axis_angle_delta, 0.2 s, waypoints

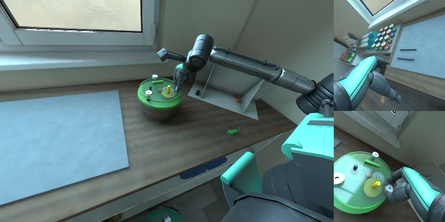R 489 -372 156, 2 -1 -100, 87 -50 2, 14, tips 15 32 123, 24 57 124, 6 65 125, -10 41 57, -22 41 51. L 389 429 212, 0 0 -100, -86 -51 0, 96, tips 15 12 123, 21 -106 124, 4 -106 125, -13 -107 122, -28 -104 102. Base. Head -35 35. Camera 160 -50 450, 54 -47 -70, -56 -82 12

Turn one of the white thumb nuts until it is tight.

right position: 0.0 -0.2 0.1; rotation: -0.02 0.01 -1.00 27.5; gripper: 0.0; thumb: 0.1 1.5 -0.6; index: -0.1 -0.6 -0.2; middle: 0.0 -1.2 -0.4; ring: 0.0 0.0 -0.1; little: 0.0 0.0 0.0
left position: 0.0 0.0 0.0
base: 0.0 0.0 0.0
